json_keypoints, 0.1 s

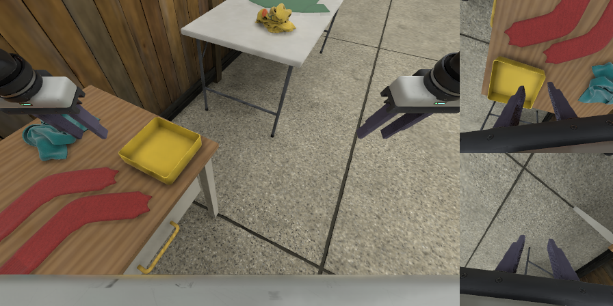R 462 -352 991, 24 0 -97, 0 100 0, 49. L 459 338 992, 25 0 -97, -1 100 0, 49. Base. Head 0 55. Camera 143 0 1352, 58 0 -81, 0 -100 0
{"right": {"points": [433.5, -351.9, 1107.1, 462.3, -386.6, 990.6, 462.5, -317.2, 990.6]}, "left": {"points": [429.3, 338.1, 1108.3, 458.9, 373.1, 992.1, 459.7, 303.8, 992.1]}, "base": [0.0, 0.0, 0.000], "head": [0.001, 0.952]}

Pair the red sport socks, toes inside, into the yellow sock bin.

{"right": {"points": [433.1, -351.6, 1107.4, 462.2, -386.4, 991.1, 462.4, -317.0, 991.0]}, "left": {"points": [429.3, 338.3, 1108.2, 458.7, 373.3, 992.0, 459.5, 304.1, 991.9]}, "base": [12.6, 0.8, 0.125]}
